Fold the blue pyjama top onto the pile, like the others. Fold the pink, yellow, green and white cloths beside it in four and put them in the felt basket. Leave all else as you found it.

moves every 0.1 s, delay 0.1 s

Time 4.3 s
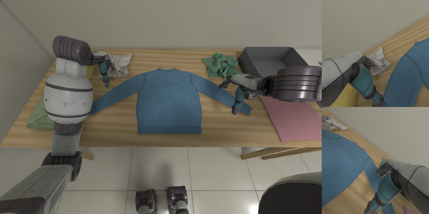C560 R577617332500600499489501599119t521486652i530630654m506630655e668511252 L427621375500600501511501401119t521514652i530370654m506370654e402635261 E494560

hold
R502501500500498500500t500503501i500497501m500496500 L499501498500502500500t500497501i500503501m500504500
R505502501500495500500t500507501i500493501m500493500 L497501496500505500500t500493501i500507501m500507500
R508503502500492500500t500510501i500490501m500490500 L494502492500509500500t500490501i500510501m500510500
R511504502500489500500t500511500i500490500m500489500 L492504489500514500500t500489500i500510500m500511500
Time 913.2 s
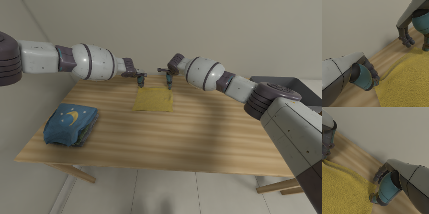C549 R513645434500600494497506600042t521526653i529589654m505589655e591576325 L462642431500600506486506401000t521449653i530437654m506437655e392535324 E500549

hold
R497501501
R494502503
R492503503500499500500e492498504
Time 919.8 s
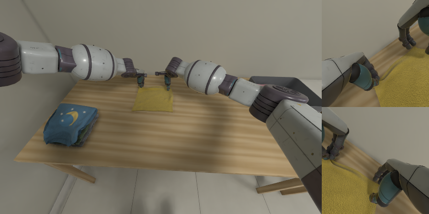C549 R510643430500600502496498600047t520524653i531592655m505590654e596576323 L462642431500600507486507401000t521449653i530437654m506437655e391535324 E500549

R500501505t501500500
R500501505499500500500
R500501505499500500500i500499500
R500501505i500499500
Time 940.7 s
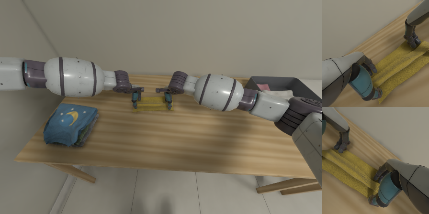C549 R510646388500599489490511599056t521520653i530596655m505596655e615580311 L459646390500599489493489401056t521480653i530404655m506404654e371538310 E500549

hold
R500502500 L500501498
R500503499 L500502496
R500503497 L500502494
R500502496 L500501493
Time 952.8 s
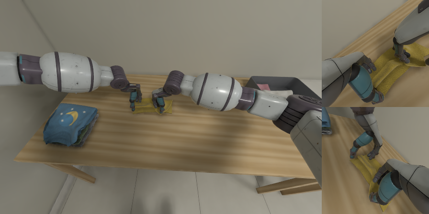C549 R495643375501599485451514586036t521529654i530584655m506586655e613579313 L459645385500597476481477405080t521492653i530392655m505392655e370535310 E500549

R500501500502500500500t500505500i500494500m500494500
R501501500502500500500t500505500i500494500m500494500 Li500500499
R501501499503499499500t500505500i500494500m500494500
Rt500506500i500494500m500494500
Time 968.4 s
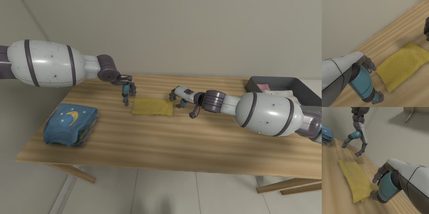C549 R520629375477592532443461572026t521535654i530581654m506581655e647573283 L452628382501598481483481403080t521492653i530392654m506392654e361527301 E500549

R507490504496494497500e503471508 L490490498503499501500
R507490505496494497500e503471508 L489490498503499500500
R507491505496495497500e501473508 L488492497503499500500
R507493504496495497500e501475507 L488493497502499500500
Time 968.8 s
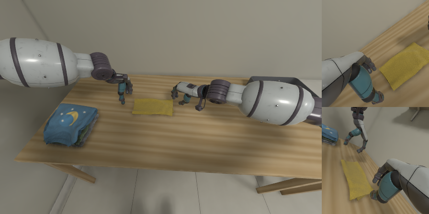C549 R523625376479594525436467569026t521535654i530581654m506581655e648562286 L447624382500599485484486402080t521492653i530392654m506392654e357526296 E500549

R507493505496495497500 L488491498503499500500
R507495505496495497500 L487492498503499500500e492496489
R507495505496495497500 L486492498503499500500e490496487
R507496505496495497500 L486493498502499500500
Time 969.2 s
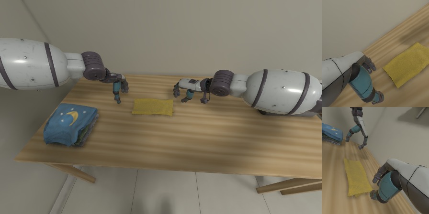C549 R526623378482597519430474566026t521535654i530581654m506581655e648553289 L442621381501599490486490402080t521492653i530392654m506392654e353525291 E500549

R505499503497495498500 L488497497501499501500
R503496504499497499500e497489504 L492494500502499500500
R503501501499498499500
L499500500
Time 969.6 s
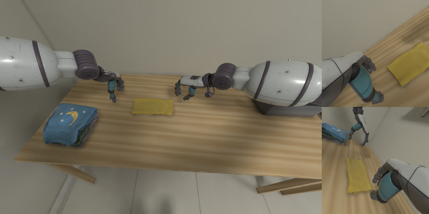C549 R529621379484598514425479562026t521535654i530581654m506581655e647547291 L437618380500600493487493401080t521492653i530392654m506392654e349524286 E500549

R500501500499500500500
hold
hold
R494500501500499499500t500499499i500501500m500502499 L497498500
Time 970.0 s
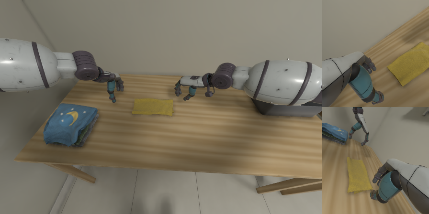C549 R529622380484598513424479562026t521535654i530581654m506581655e647546291 L437618380501600493488493401080t521492653i530392654m506392654e349525286 E500549

R487500503500496498500t500495499i500505500m500505499 L494495499
R478501505499494498500t500492500i500508500m500509500 L491493499501499500500
R472502507498492497500t500491500i500509500m500509500 L488492498
R470502508498492497500 L487491498501499500500
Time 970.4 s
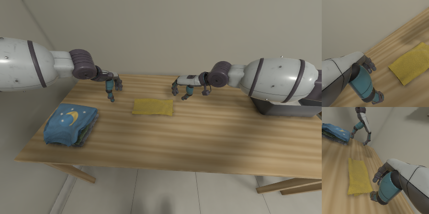C549 R524622381485598512421481558035t521531653i530586654m506586654e643546296 L435616380500600494488494401080t521492653i530392654m506392654e348524284 E500549

R470501507499492497500e476497525 L487491498502499500500
R471502505499492497500e476497524 L487491497
R472502506499492497500e475499523 L487491497501499501500
R472503505499491497500e474502522 L487491497
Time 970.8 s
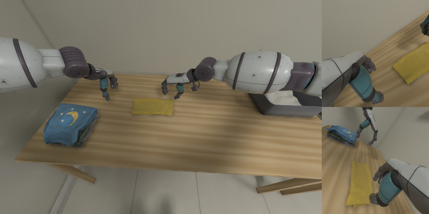C549 R511622383488599508413486548046t521525653i530592654m506591654e633545307 L429612379501600496489496401080t521492653i530392654m506392654e344524278 E500549

R472503506499491498500e475502520 L487491498501499500500
R472505505498492498500 L487493498501499500500
R472504504498492497500 L487492497501499500500
R472504504499492497500 L487492497501499500500
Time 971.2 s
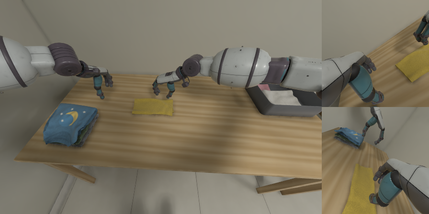C549 R499624385491600504407490537046t521525653i530592654m506592654e621546315 L424608378500600497491497400080t521492653i530392654m506392654e341524273 E500549

R473504503499492497500 L487493497502499500500
R474505502499492497500e472503516 L486493497
R474505502499492497500e472503515 L486493497501499500500
R474506502499493497500e472503514 L484492496502498500500
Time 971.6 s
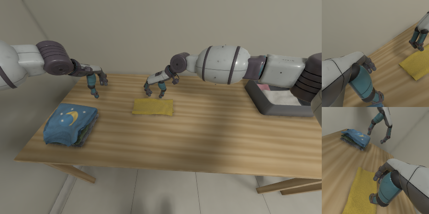C549 R488626386496600501403496525046t521525653i530592654m506592654e609549323 L418605377500600499492499400080t521492653i530392654m506392654e338525268 E500549

R474509502500495497500e472504513 L482492495503498500500
R474510502500495497500e472504512 L480491495503498500500
R474512501500495497500e472505511 L479491495503498500500
R475514501500495497500e471507510 L479493495504498500500
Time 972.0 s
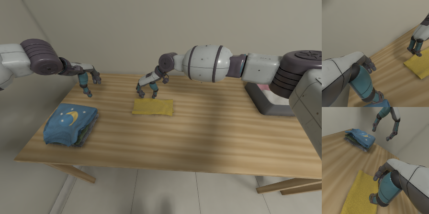C549 R477629387500600500401500516046t521525653i530592654m506592654e597551328 L410601375500600503495503400080t521492653i530392654m506392654e335526260 E500549

R476514501500495497500e472507508 L480492495504498500500
R476517500500496498500e472508508 L480493494503498500500
R476519500500496497500 L479493493503498500500
R477519500500495497500 L479494493503498500500
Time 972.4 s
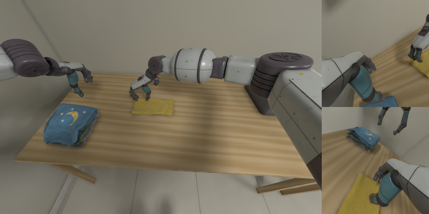C549 R467636387504600500400504509046t521525653i530592654m506592654e585554332 L402598373500600508498508400080t521492653i530392654m506392654e332529251 E500549

R477517500500495497500 L479494494503498500500
R481516499500496498500 L483497495503498499500
R487512499500497498500 L488498496
R494506500 L494499498501499500500
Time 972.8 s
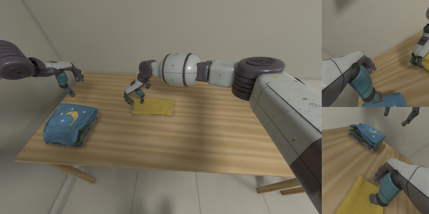C549 R458643387508600499400508502046t521525653i530592654m506592654e573559334 L393596371500599513501513401080t521492653i530392654m506392654e329532241 E500549

hold
hold
hold
R501503500
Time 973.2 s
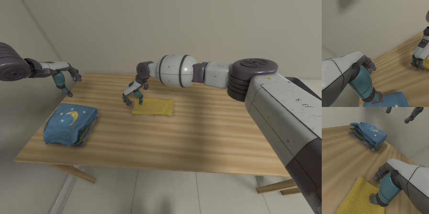C549 R456645387509600500400509501046t521525653i530592654m506592654e570560335 L391595370500599514502514401080t521492653i530392654m506392654e329533240 E500549

R501506500
R501507500
R500506500
R500506500
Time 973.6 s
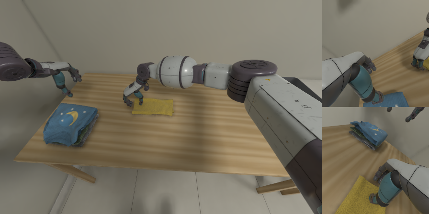C549 R456647387509600500400509501046t521525653i530592654m506592654e570561334 L392595370500599514502514401080t521492653i530392654m506392654e329533240 E500549

R500505500e499499500
R500503500
R500502500
hold
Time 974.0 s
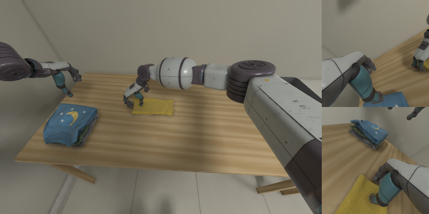C549 R456649387509600500400509501046t521525653i530592654m506592654e570561334 L392595370500599514502514401080t521492653i530392654m506392654e329533240 E500549

hold
R501503500t501502500i500499500m500499500 L500500500
R502504500t500505500i500496500m500496500
R503504500
R504504500m500496500
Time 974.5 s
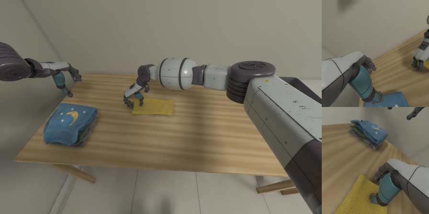C549 R456649387509600500400509501043t521527653i530591654m506589654e570562334 L392595370500599514502514401080t521492653i530392654m506392654e329533240 E500549

R504504500t500503500i500496500m500496500
R504504500t500503500i500496500m500496500
R504504500t500503500m500496500
R504504500t501503500i500496500m500496500
